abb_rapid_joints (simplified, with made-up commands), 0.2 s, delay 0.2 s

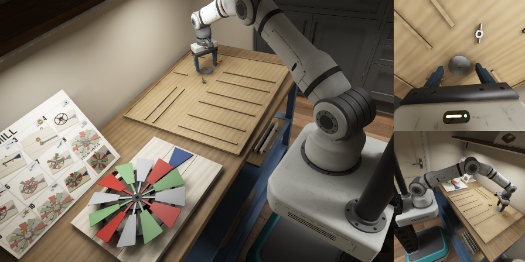R joints 21 58 61 1 61 6, 716 -255 39, 1 1 -100, 46 89 1, 78. Torso joints 512. Base. Camera -30 615 744, 51 -50 -70, -78 -61 -13
MoveAbsJ [21.4,58.4,60.7,0.6,60.6,5.7], v10, fine, tool0;
g_MoveTo 78.2;
Set_torso [512.3];
Set_base [0.0,0.0,0.0];

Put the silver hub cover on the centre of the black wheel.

MoveAbsJ [21.4,59.5,60.7,0.7,59.4,5.9], v30, fine, tool0;
